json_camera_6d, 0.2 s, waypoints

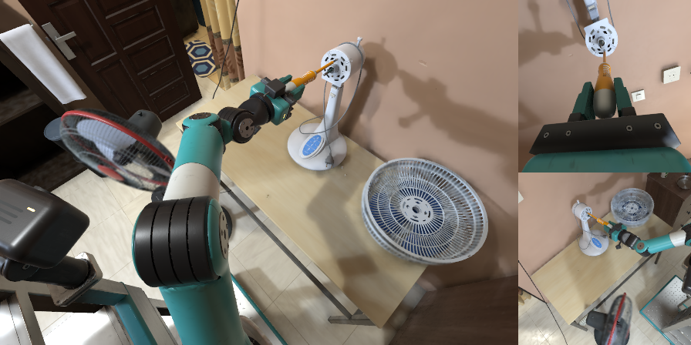R 81 -205 602, 69 -56 45, -71 -66 26, 31. Camera 1589, -6 -51 -86
{"arm": {"position": [0.081, -0.205, 0.602], "rotation": [-0.147, 0.503, 0.852, -0.707, -0.655, 0.265], "gripper": 0.031}}

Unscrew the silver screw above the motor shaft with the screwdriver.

{"arm": {"position": [0.082, -0.206, 0.602], "rotation": [0.213, 0.764, 0.609, -0.688, -0.326, 0.649], "gripper": 0.021}}
